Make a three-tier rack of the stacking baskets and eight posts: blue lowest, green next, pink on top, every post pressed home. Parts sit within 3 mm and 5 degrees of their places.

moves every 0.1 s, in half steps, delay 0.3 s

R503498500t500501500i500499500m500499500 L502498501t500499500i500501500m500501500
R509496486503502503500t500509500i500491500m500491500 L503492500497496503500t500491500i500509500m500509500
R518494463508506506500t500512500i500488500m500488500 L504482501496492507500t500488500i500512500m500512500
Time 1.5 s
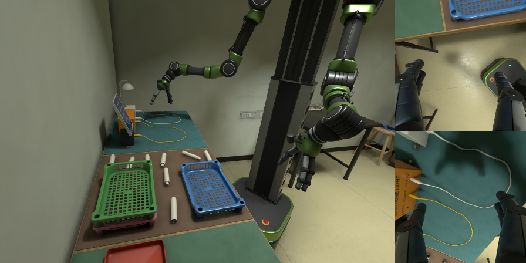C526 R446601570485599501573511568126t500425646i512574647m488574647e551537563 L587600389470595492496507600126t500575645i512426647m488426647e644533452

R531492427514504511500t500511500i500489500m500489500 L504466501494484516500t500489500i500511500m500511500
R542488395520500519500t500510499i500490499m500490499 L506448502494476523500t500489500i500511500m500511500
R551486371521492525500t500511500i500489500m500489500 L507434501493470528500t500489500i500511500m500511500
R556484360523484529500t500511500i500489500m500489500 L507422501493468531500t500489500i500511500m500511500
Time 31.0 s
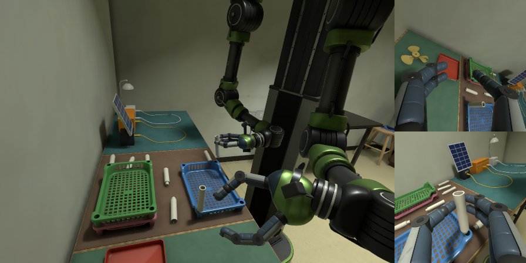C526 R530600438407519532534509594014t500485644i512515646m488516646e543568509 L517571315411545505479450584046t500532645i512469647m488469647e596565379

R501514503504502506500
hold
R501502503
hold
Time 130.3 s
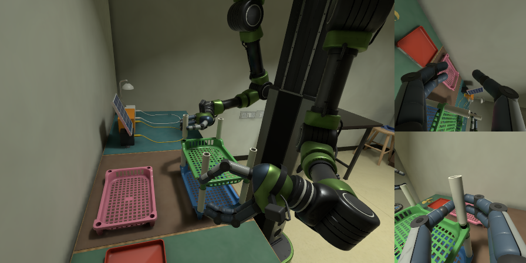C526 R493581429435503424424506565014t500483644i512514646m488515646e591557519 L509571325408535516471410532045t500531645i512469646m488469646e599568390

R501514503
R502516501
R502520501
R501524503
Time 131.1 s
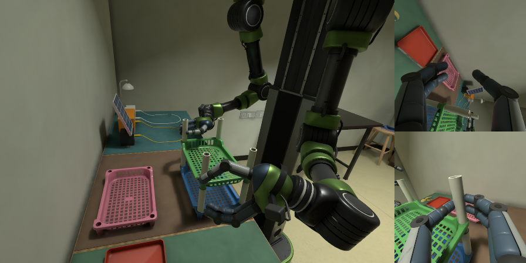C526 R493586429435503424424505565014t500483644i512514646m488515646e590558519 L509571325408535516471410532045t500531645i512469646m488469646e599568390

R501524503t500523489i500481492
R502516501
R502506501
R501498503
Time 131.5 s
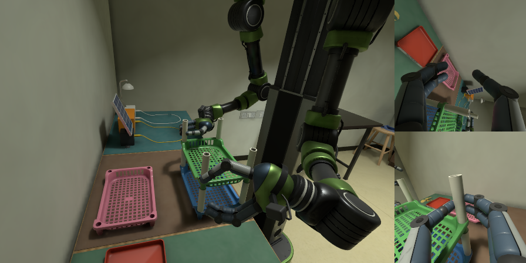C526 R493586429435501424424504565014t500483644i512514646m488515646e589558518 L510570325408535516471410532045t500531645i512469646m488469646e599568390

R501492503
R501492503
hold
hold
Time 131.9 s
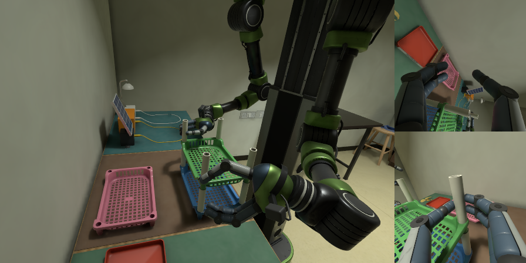C526 R493586429435502424424505565014t500483644i512514646m488515646e589558519 L510571325408535516471410532045t500531645i512469646m488469646e599568390

hold
hold
hold
R502502501t500518492i500486494m500484494
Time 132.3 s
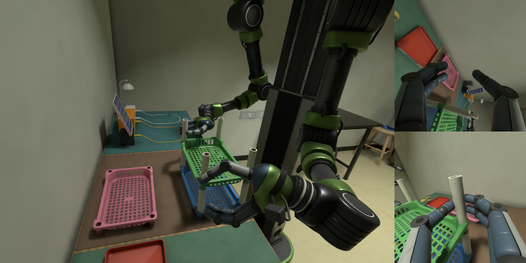C526 R493585429435503424424505565014t500483644i512514646m488515646e590558519 L509571325408535516471410532045t500531645i512469646m488469646e599568390

R502504501t500506498i500495498m500495498
Rt500499500i500501500m500501500
R501502503t500498500i500502500m500502500
Rt500497500i500503500m500503500
R503496503t500496500i500504500m500504500 L499500502498500499500
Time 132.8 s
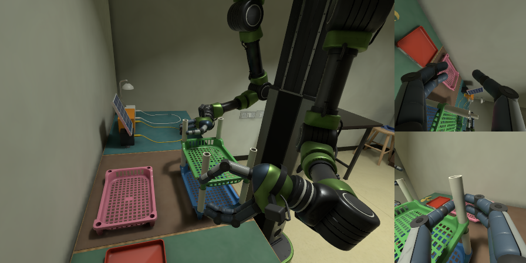C526 R493586429435503424424505565015t500483644i512515646m488516647e590558519 L509571325408535516471410532045t500531645i512469646m488469646e599568390

R514484515t500486501i500513500m500512500 L490508505491502495500
R522466527499500496500i500514500m500513500 L478520509484504490500
R520432526498500487500i500512500m500511500 L455538518474508484500
R503402516497502478500 L435554528467512480500
R468396499495504471500 L415568538464518475500
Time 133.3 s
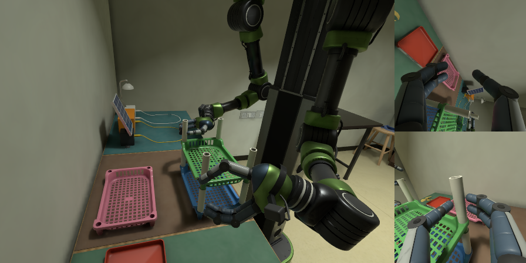C526 R494585429435503424424505565027t500477645i512521647m488522647e590557519 L509571325408536516471410533045t500531645i512469646m488469646e599568390

R431410484497506467500 L402576544463522472500
R399442473497508467500 L392578549465526473500
R381472464499510468500 L388582552465528473500
R375502462501510468500 L388582554467530474500
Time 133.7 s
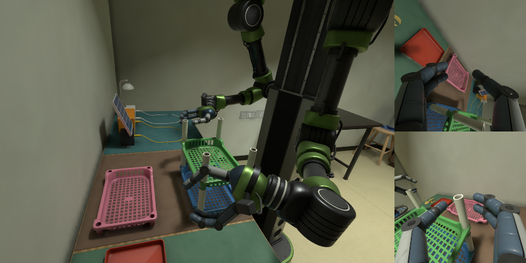C526 R495573432435509424425513565048t500467645i512532647m488532647e596554518 L500579328413547514465420548045t500531645i512469646m488469646e596567388

R375524463501512466500 L389582556468530472500
R380544466504512465500 L393582558468530472500
R386560468504514463500 L399580558468530472500
R393574473507514462500 L409578555468528472500
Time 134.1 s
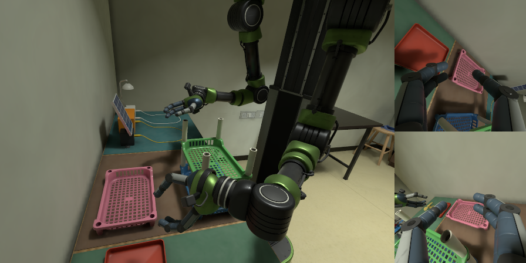C526 R478567427434520427432526568048t500467645i512532647m488532647e582562513 L483592336423562516462436567045t500531645i512469646m488469646e587565382

R400586476510514461500 L419574550465528473500
R411596481510514461500 L433568544462526474500
R422606487510514459500 L451562538461524478500
R433612491512514460500 L471554528465518484500
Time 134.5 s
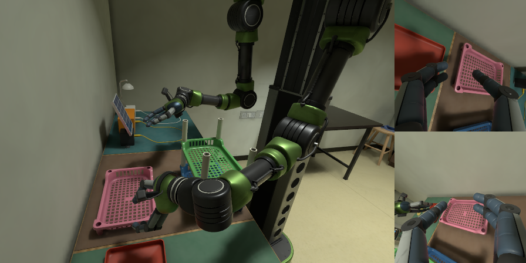C526 R459576421435535432443536573048t500467645i512532647m488532647e565567506 L466606344437576516466454582045t500531645i512469646m488469646e573559376

R444618495513516458500 L487546519474512491500
R457624502515516458500 L497530509484508497500
R469624504515514458500
R478610507512512466500
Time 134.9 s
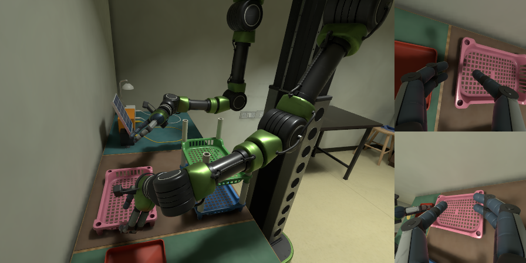C526 R446593418440552439457543579048t500467645i512532647m488532647e551569500 L457617350449586507473476593045t500531645i512469646m488469646e562554376

R487588506509508475500
R496556505
hold
R501510503
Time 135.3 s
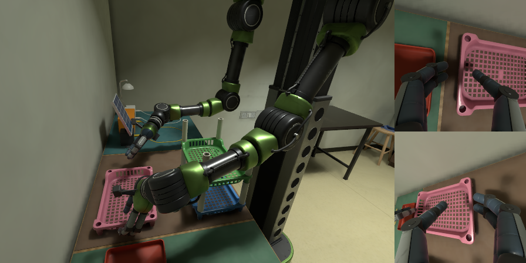C526 R439612419449568448473545585048t500467645i512532647m488532647e542569496 L457621350450587503476483595045t500531645i512469646m488469646e560554376

R502502501
hold
hold
hold
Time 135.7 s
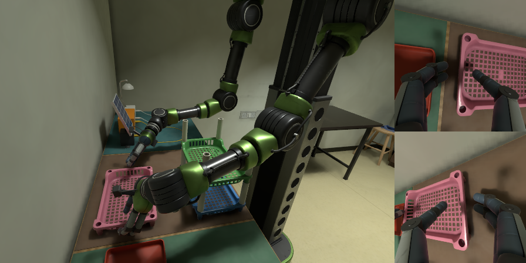C526 R439620419452572450477544587048t500467645i512532647m488532647e540568495 L457621351450587503476483595045t500531645i512469646m488469646e560554376

hold
L502498501
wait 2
R502510501t500505500i500495500m500495500 L502510501t500495500i500505500m500504500
R503522499 L501520503
R504530495502500501500t500505500i500495500m500495500 L502528507500498500500m500504500
R505530493t500505500i500495500m500494500 L501528509t500495500i500505500m500504500
